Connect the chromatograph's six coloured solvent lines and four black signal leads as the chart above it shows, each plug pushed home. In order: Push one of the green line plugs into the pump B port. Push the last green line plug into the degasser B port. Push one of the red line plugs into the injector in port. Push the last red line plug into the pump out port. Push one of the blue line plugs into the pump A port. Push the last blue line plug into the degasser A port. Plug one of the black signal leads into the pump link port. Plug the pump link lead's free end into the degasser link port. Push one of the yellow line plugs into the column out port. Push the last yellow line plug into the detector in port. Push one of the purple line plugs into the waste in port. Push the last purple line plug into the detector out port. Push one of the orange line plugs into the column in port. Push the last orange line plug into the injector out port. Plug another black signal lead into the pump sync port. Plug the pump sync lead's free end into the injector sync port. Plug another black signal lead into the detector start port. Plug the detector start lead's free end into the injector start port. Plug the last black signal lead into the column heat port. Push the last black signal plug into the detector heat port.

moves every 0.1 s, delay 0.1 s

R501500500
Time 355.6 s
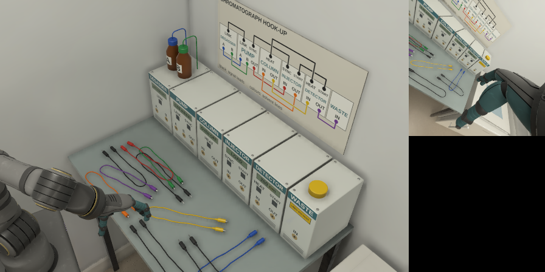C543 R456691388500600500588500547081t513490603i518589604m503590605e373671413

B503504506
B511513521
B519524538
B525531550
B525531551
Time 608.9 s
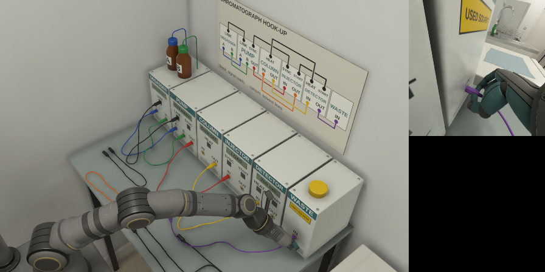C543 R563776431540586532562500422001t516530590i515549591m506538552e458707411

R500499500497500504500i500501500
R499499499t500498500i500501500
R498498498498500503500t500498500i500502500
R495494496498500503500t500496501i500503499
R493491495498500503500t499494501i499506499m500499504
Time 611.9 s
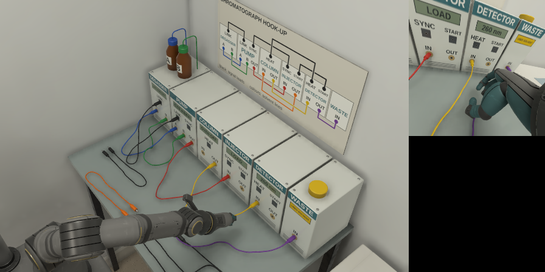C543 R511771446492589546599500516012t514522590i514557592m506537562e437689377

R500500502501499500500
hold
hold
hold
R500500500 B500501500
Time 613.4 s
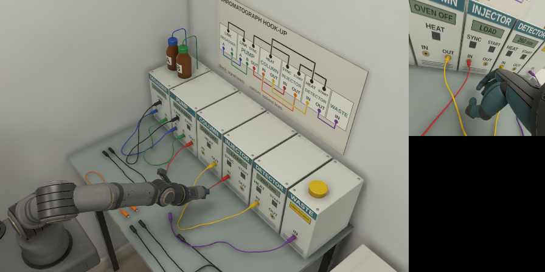C543 R491771471492588546598500517012t514522590i514557592m506537562e418689401

hold
hold
hold
hold
hold
R494500495498499498500t500501499i500498499
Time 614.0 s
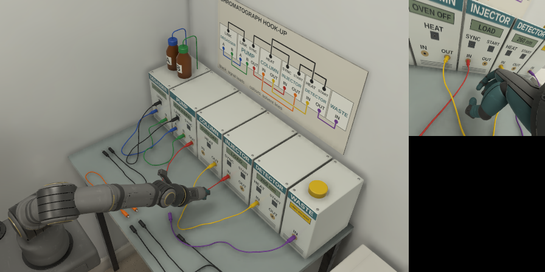C543 R491771470492588546598500517012t514522590i514557592m506537562e418689400

R487500490496498497500t501505498i501495498m500500499
R480501485493497495500t500502499i500498499m499500500
R476501482490497494500t501505499i501496499m500500499
R474502481488496494500t500499501i500502501m500500501
R472504480487496494500
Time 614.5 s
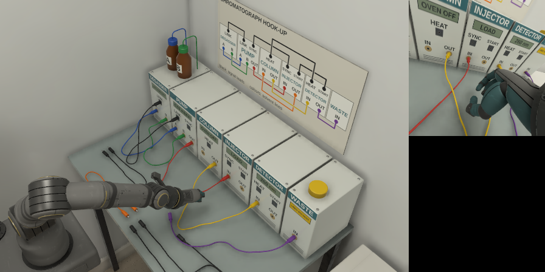C543 R486771466496592540598496520007t515526589i515553590m505537561e410682405

R468511477490497497500
R464519474494498500500
R470523477500500503500
R480523484506502505500e502506484
R489521491511504507500e511514473
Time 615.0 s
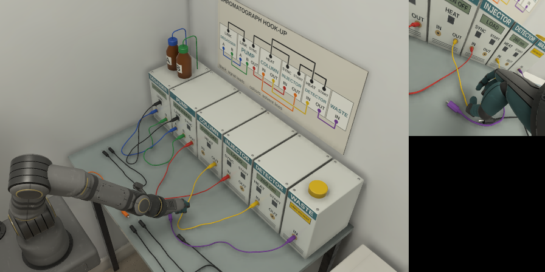C543 R474777456497595531597495524010t515524590i515555591m506537562e403678409

R494520495513504507500e515518468
R497518497512504506500e515517473
R498515499509503504500e513515481
R500511500506502503500e509510489
R500506500e505505495
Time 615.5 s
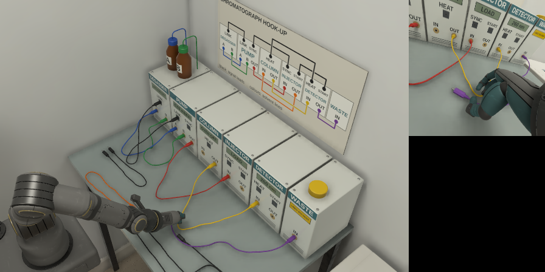C543 R472784455492589545598499518010t515524590i515555591m506537562e408683400

Re502502498
hold
hold
hold
R500502504
R499504508
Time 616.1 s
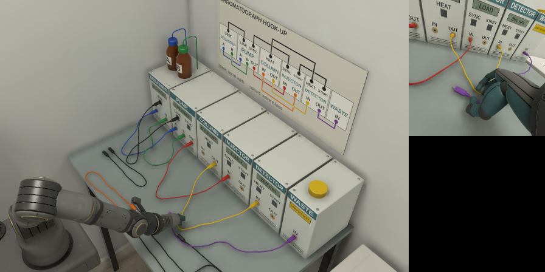C543 R472785455491588546598500518010t515524590i515555591m506537562e409684400

R498507512
R498509515
R498510515
R499510513
R499508510
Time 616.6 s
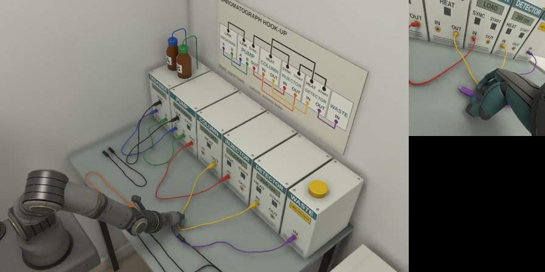C543 R471788459491588546598500518010t515524590i515555591m506537562e413683407

R499506507
hold
R500502502
hold
hold
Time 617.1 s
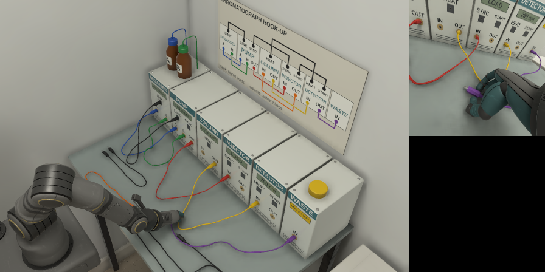C543 R470789462491588546598500518010t515524590i515555591m506537562e415683409

hold
hold
Rt500505500i500495500
hold
hold
Ri501495500
